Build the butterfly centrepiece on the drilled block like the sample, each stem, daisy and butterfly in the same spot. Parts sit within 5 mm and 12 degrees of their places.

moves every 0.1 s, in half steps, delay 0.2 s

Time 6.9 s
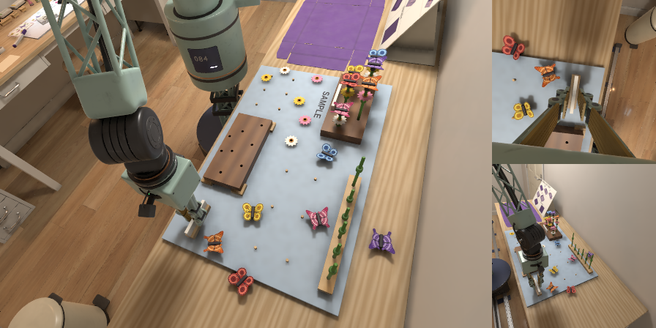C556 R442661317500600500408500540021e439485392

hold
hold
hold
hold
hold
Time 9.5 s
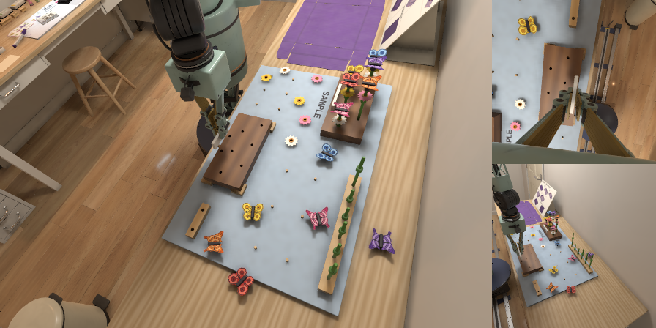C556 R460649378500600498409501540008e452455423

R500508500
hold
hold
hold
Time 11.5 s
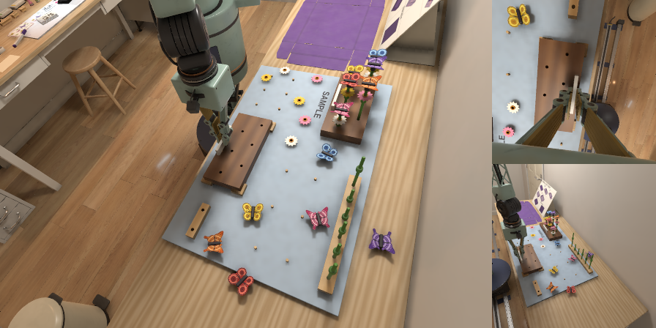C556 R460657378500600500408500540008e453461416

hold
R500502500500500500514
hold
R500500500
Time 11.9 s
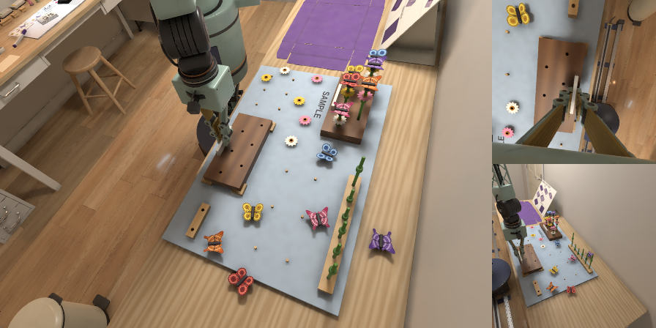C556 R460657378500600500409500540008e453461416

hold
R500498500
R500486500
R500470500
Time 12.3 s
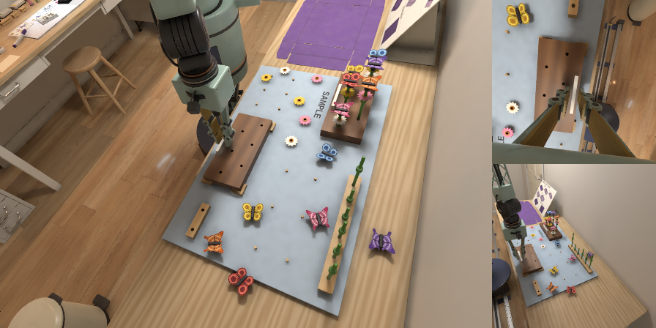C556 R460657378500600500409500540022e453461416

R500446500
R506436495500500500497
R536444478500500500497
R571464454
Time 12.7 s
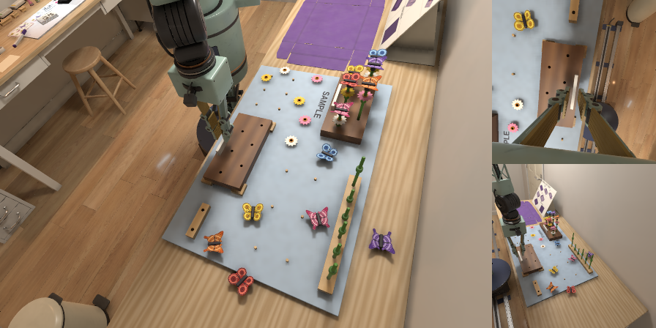C556 R460649378500600499409501540022e452457421

R596478437503500501500
R605484432
R610486430
R609488428
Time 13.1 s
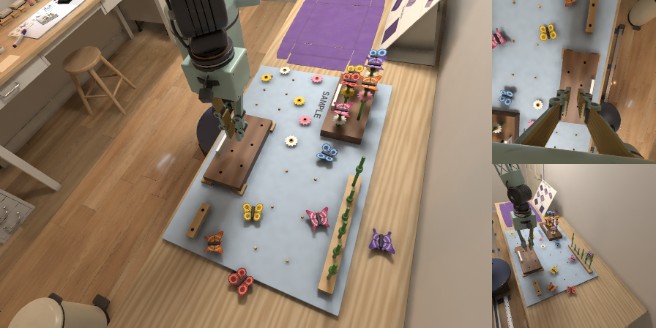C556 R477641366499600500409499540019e461456425

R609486428
R610488430
R610488430
R608488430
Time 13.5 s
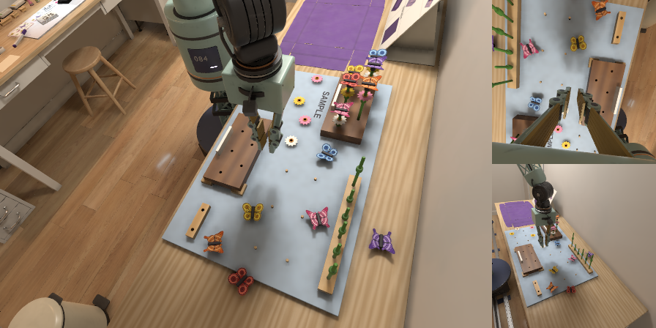C556 R497638354499600501409498540019e471460422

R609488428
R609490428
R607488431
R601490434496500497500
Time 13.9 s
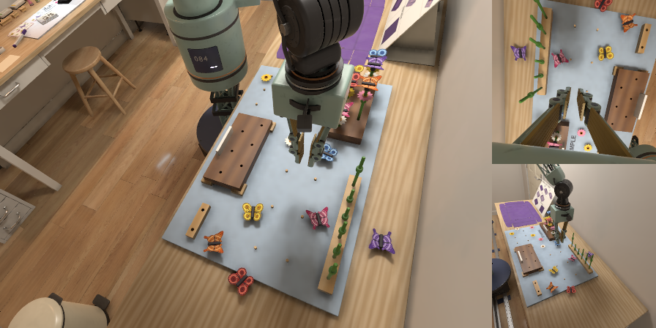C556 R522635337499600502408498540019e485472415

R588508443
R567526455
R542538472
R520538486
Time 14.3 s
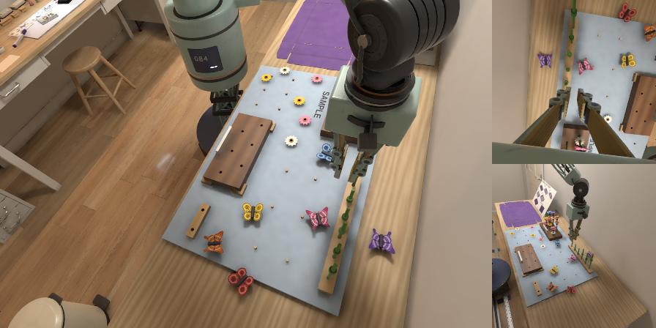C556 R541636326498600502409498540019e496483409

R506532495
R501520497
hold
R500504500
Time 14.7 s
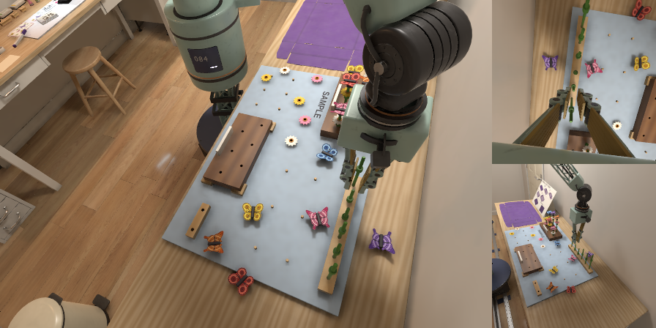C556 R543642324499600500408499540019e498487406

hold
hold
hold
R497512499
R497522499
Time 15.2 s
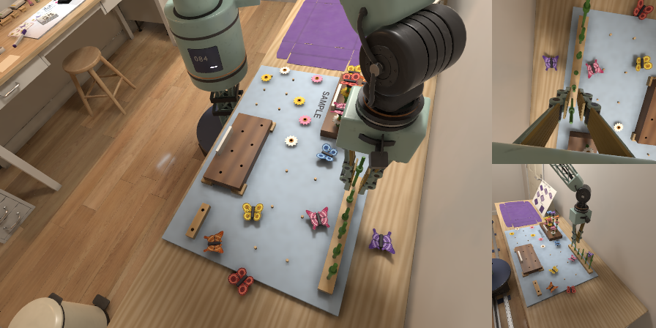C556 R543642324500600500408500540019e498487407

R499530498
R500528500
R500526500
R500524500
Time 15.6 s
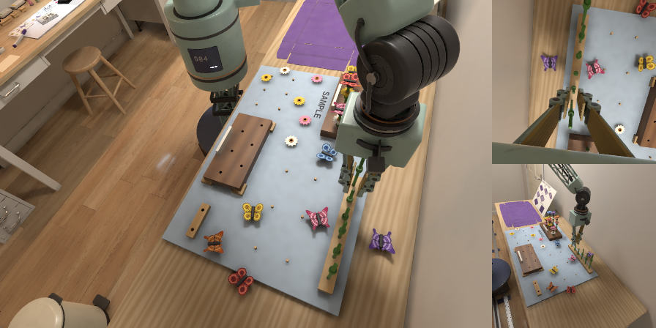C556 R543647324500600500408500540019e498490405

R500516500
R500510500
R500504500
hold
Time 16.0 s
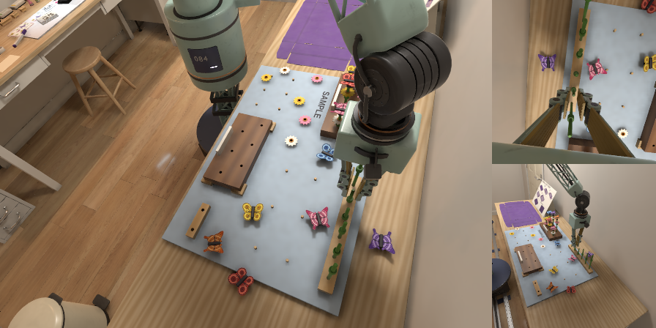C556 R543651324500600500408500540019e499492403

R500500500500500500488
hold
hold
hold
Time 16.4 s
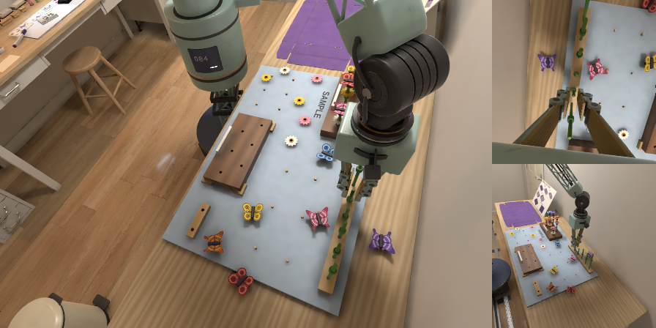C556 R543651324500600500408500540017e499492403

hold
hold
R500484500500500500497
R500466500
R500440500
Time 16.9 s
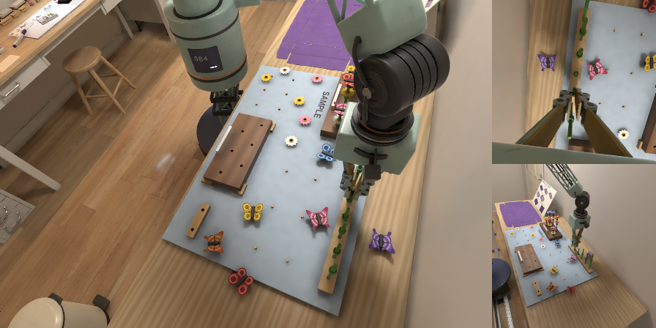C556 R543651324500600500408500540007e499491404

R496428504
R466440530
R432464561
R409484583
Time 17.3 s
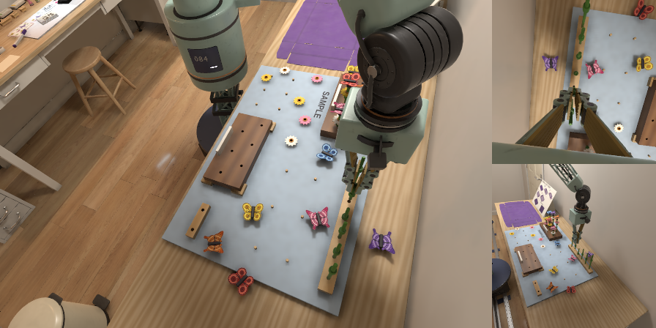C556 R542639325500600499408500540006e495482409

R402490591
R400496595
R398496595
R400496595
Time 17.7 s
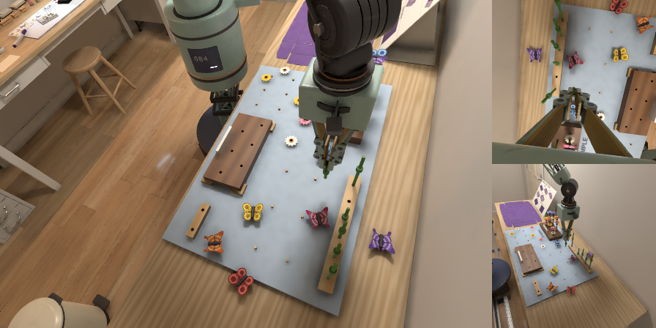C556 R524636341501600498408502540006e484467420

R398496595
R398496595
R400496595
R400496595
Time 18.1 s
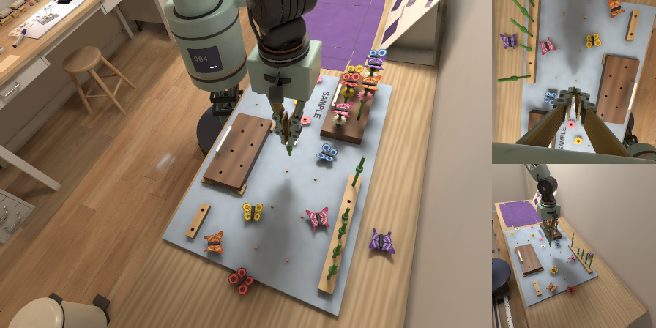C556 R503635361501600498408502540006e472455430

R400498592
R411506582
R428518567
R454532543
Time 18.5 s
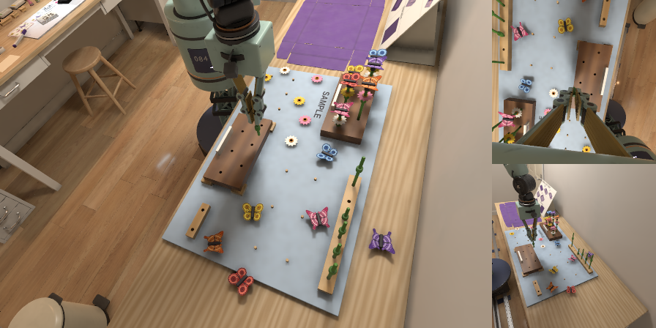C556 R484634378502600498409502540006e463448437

R476540523
R490536507
R498522501
R500508500
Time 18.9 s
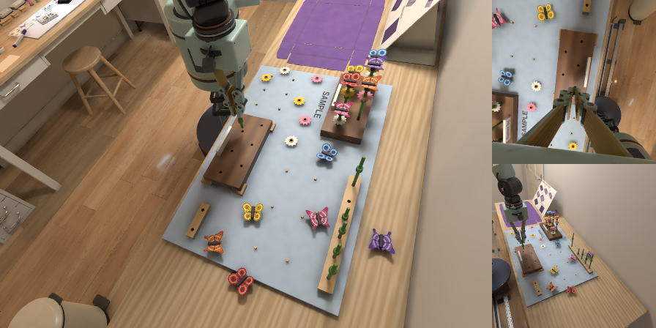C556 R473641388501600499408501540006e459449434

hold
hold
hold
hold
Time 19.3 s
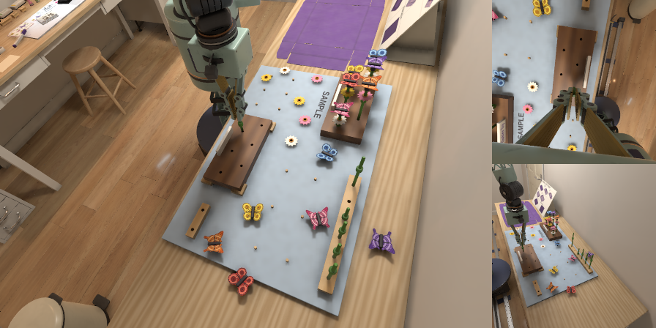C556 R473642388500600500408500540006e460450433

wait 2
R501502502
R500504504
R500506504
R501508502
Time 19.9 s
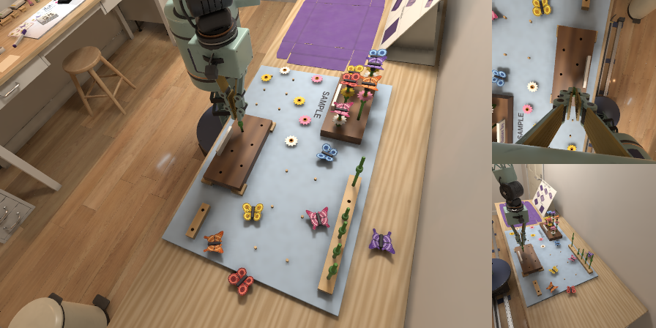C556 R473643389500600500408500540006e460450433

R500510500
R499510498
R499510498
R500510500
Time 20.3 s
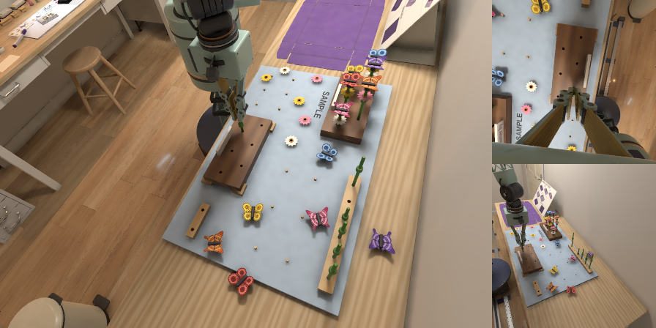C556 R473645389500600500408500540006e461451432

R500510500
R500510500
R502510499
R502510499
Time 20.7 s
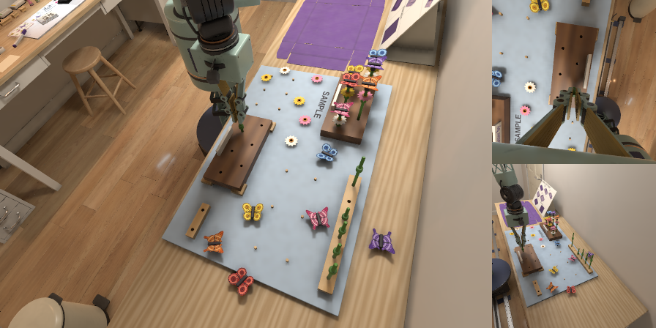C556 R473646389500600500408500540006e461452430

R500510500
R499510498
R499508498
hold
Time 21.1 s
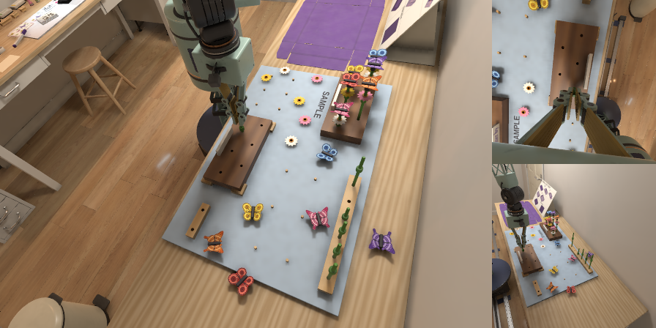C556 R473649389500600500408500540006e462454428

hold
R500500500500500500513
hold
hold
hold
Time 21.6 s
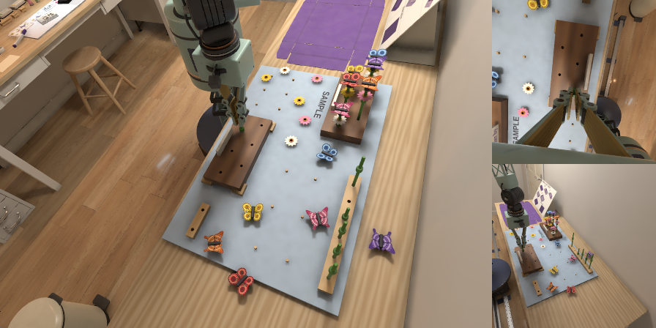C556 R473649388500600500408500540006e462454427

R500498500
R500486500
R500470500
R500444500
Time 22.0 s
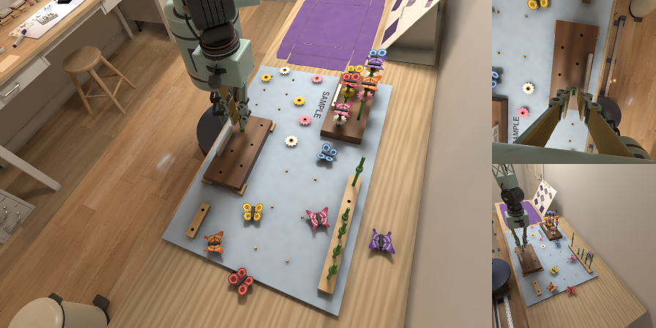C556 R473649388500600500408500540019e462453428

R504432496
R522438473
R547460446
R568482421
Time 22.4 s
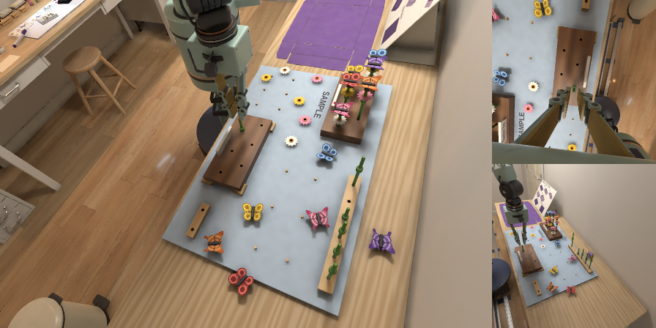C556 R474637388500600500408500540019e459446438

R580496409
R584502400
R586502399
R586500399
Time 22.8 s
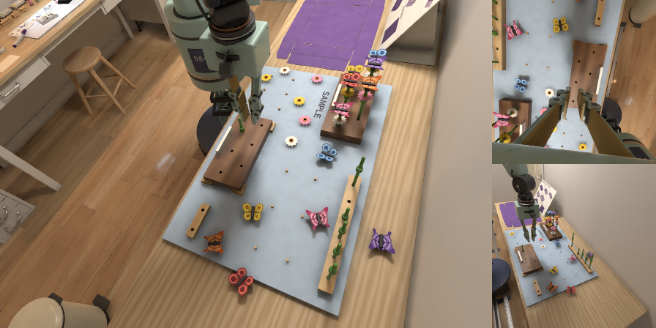C556 R488633371499600501409499540019e467452431

R588500398
R585502397
R586502399
R586502399
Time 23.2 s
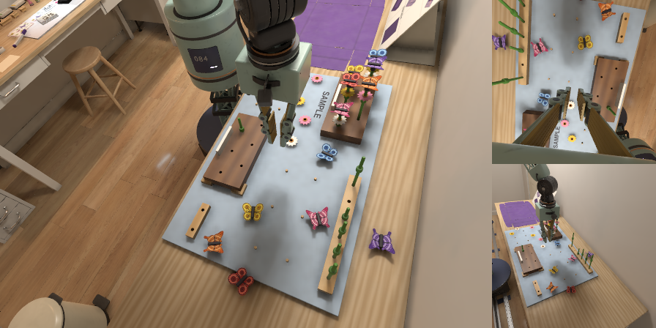C556 R506633350498600502409498540019e477463421

R586502399
R586502399
R583506403
R571516418
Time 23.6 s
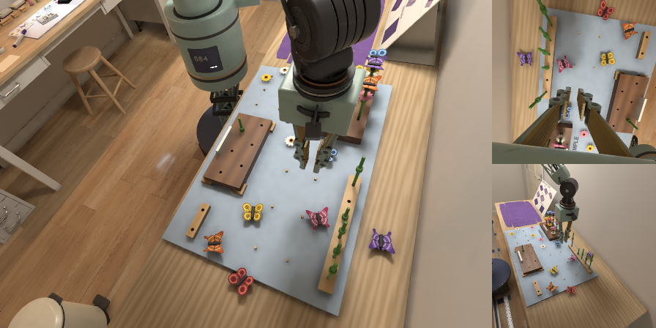C556 R523633330498600502409498540019e487477410

R555528435
R535538458
R518540478
R507532492
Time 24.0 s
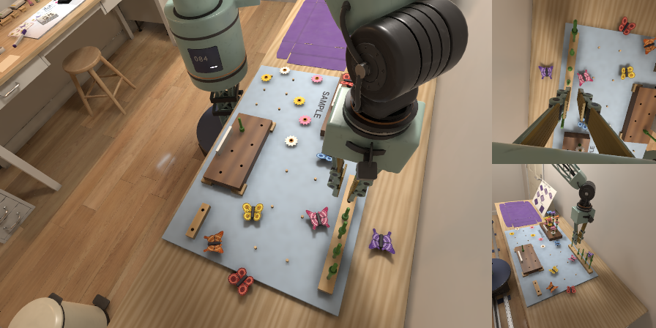C556 R536635315498600502409497540019e493488403

R502522499
R500512500496500497500
hold
hold
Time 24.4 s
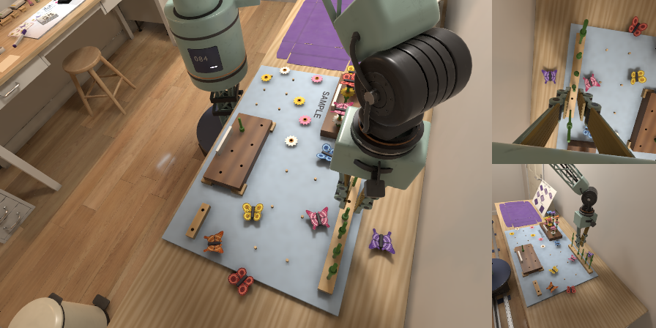C556 R538642312499600501408499540019e494493400

hold
hold
R498510501
R497522499
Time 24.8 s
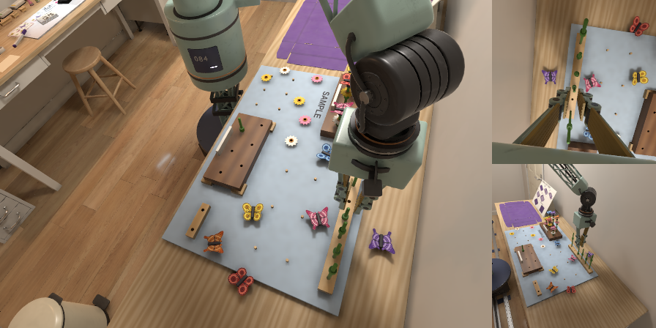C556 R538642312500600500408500540019e494492400

R497530499
R500530500
R500526500
R500524500
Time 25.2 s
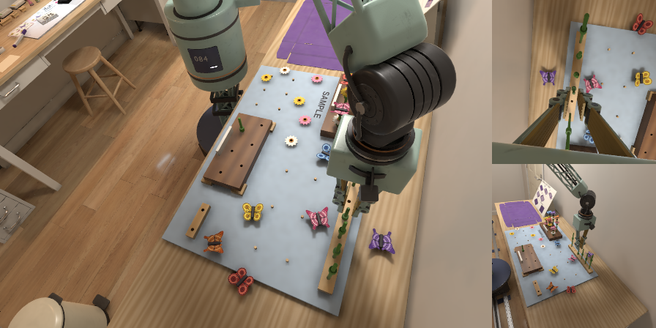C556 R538647312500600500409500540019e495495399

R500518500
R500510500
R500504500
hold
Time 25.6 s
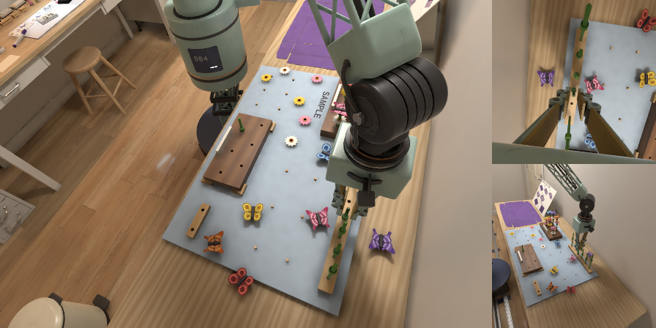C556 R538651312500600500408500540019e495497398

R500500500500500500487
hold
hold
hold
hold
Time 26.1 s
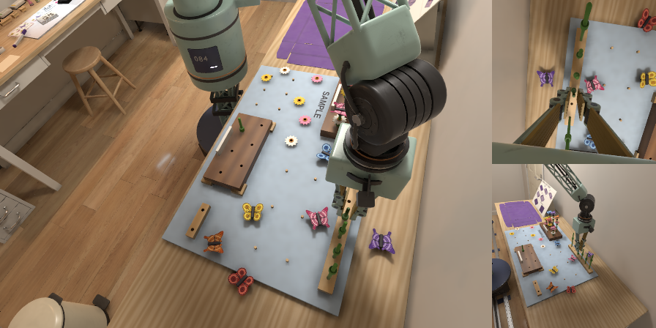C556 R538651312500600500408500540012e495497397

hold
R500484500
R500466500
R500442500
R495432503
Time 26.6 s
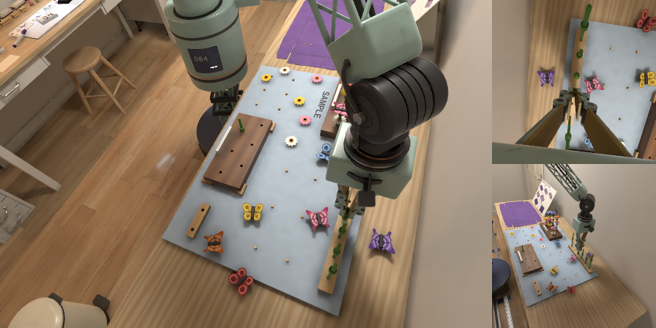C556 R538648312500600500408500540007e495495399

R464440518
R427460536
R397482549
R385490557
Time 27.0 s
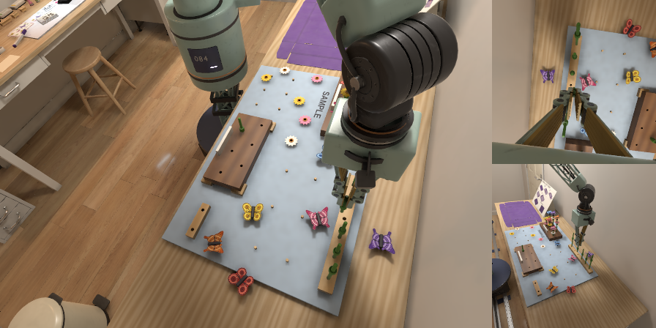C556 R531637316500600499408500540007e489485404

R380496560
R380496560
R377496559
R379494558
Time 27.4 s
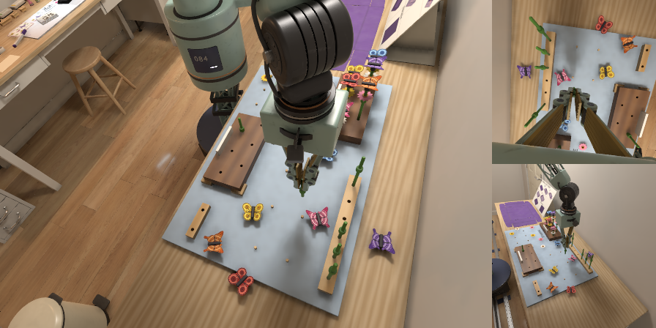C556 R507635328501600498409502540007e475471411

R379496558
R380496560
R380496560
R384498558
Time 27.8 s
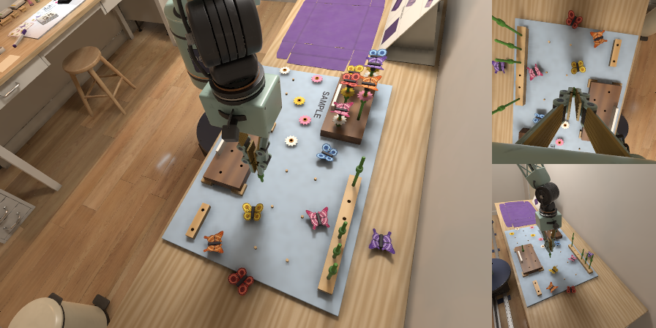C556 R482634340502600498408502540007e461462417

R399508548
R420522537
R449534523
R473538513
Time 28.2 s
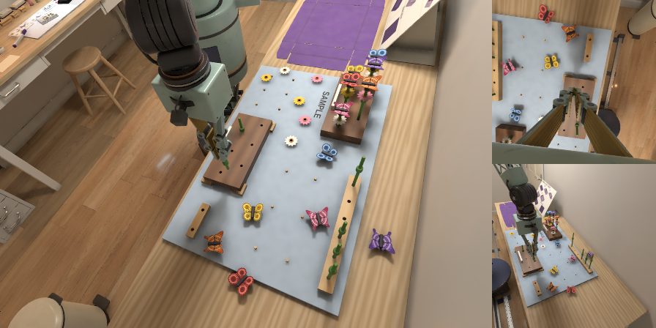C556 R461636350502600499409502540007e449457421

R491532504
R496522502
hold
hold
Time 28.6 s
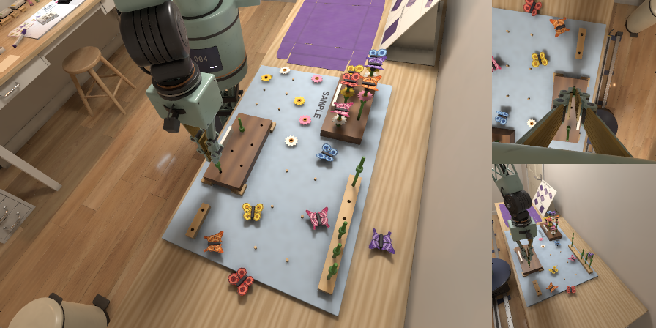C556 R457642352501600500409501540007e448460417

hold
hold
hold
hold
hold
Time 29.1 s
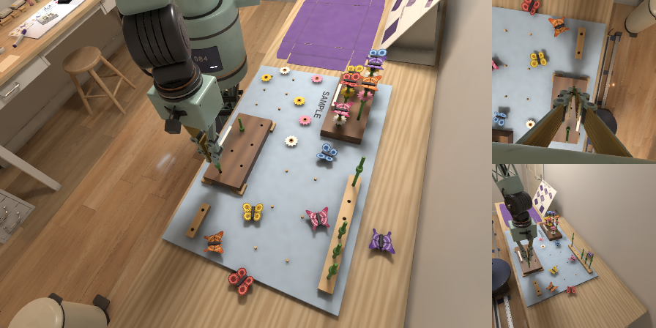C556 R457642352500600500408500540007e448460417

R500502500
R500504500
R500508500
R500510500
R500510500
R500510500
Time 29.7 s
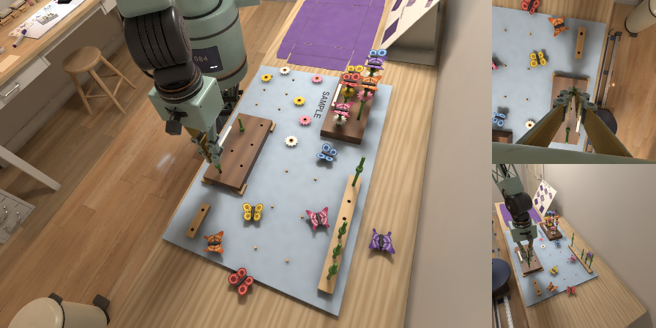C556 R457644352500600500408500540007e448461416

R500510500
R500510500
R500510500
R500510500
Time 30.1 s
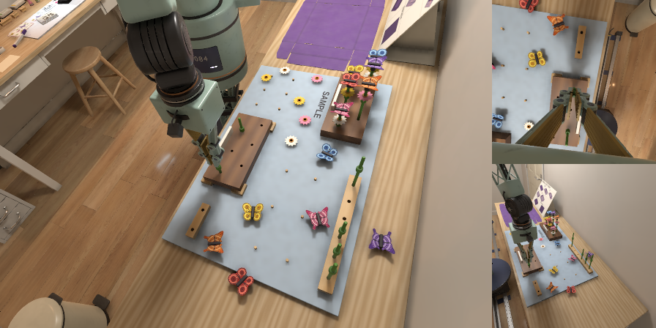C556 R457645352500600500408500540007e449461415

R500512500
R500510500
R500510500
R500508500
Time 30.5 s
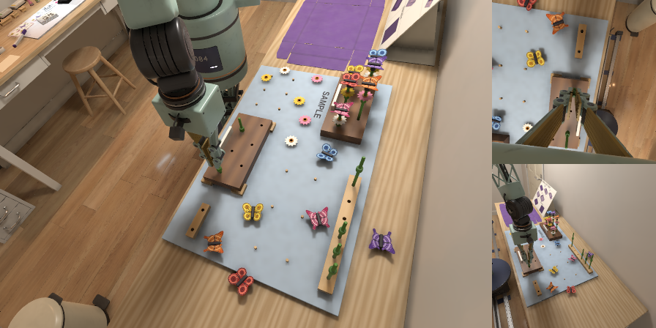C556 R457648352500600500408500540007e449463414

R500508500
hold
hold
R500502500500500500513
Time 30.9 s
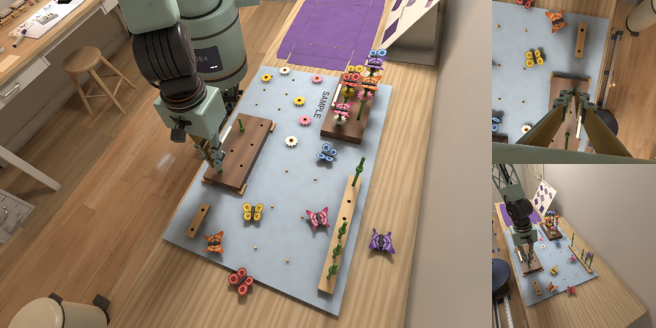C556 R457649352500600500408500540007e449464412

hold
hold
hold
R500496500
R500484500
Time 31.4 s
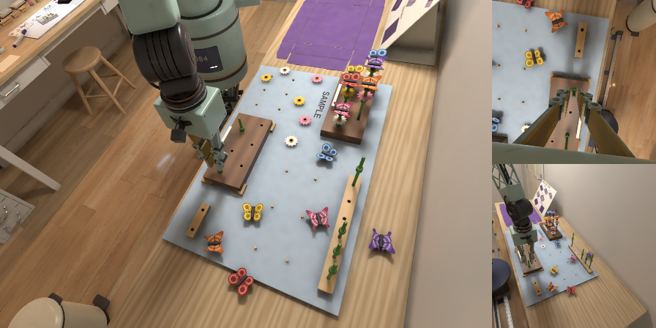C556 R457650352500600500408500540020e449464412

R500470500
R500448500
R504434496
R525436479
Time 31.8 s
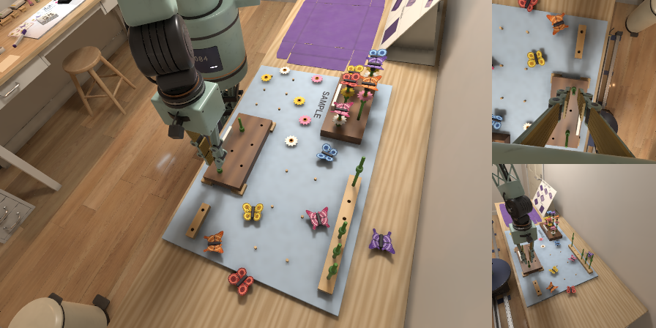C556 R457644352500600500408500540020e448460416

R550454457
R574474434
R587484423
R595488417
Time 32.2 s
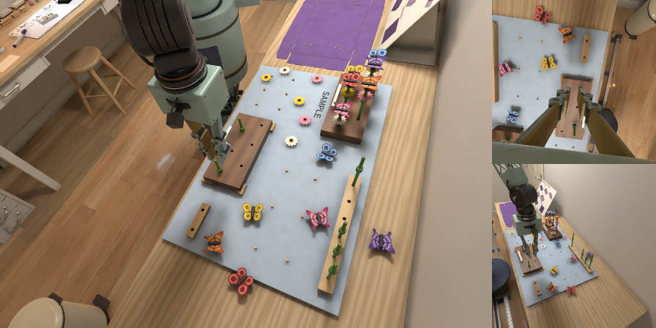C556 R464633346500600500409500540020e450457420

R596488414
R597488416
R597488416
R596488414
